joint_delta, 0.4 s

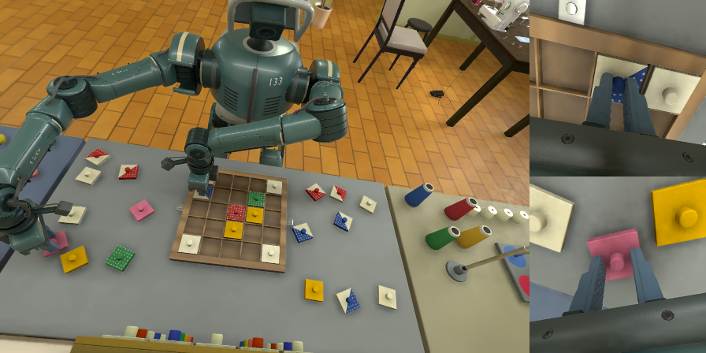R joints 90 47 -91 51 -90 90 -125, 576 -441 24, 0 0 -100, 78 63 -1, 28. L joints 114 -7 -112 89 -64 68 -4, 371 -106 34, 0 0 -100, -100 0 0, 13. Torso joints 255. Base. Camera 766 7 704, -58 9 -81, -7 98 16

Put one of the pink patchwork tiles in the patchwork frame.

R500500500501500500500472 L498499500498501501499515
